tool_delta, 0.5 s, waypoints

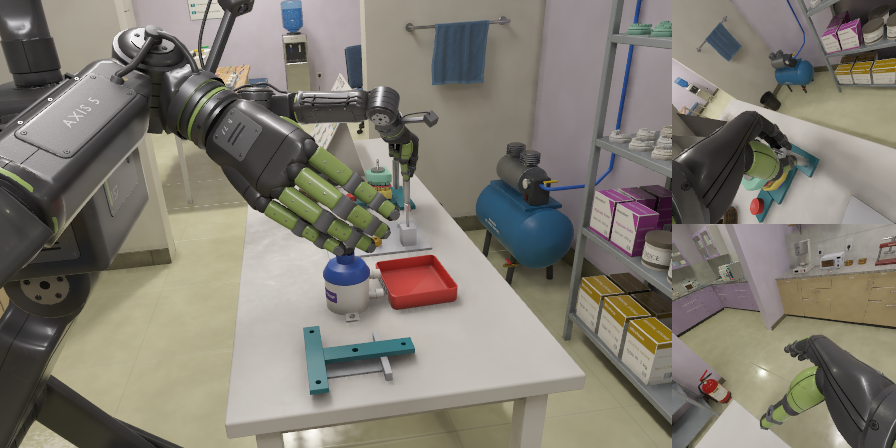R 8 169 444, 70 66 28, 36 0 -93, 96, tips 15 -12 123, 21 106 124, 4 106 125, -13 107 122, -28 104 102. L 151 403 1182, 1 100 6, -46 6 -88, 8, tips 19 -35 125, 20 -59 125, 3 -58 125, -10 -42 62, -21 -40 56. Base. Camera 497, -2 41 91, 100 6 0

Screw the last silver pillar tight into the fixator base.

R500500500500500500500t500500500i500500500r500500500l500500500 L499500500500500500492t493485494i501514497m503506496r500500499l500500500 B500500500
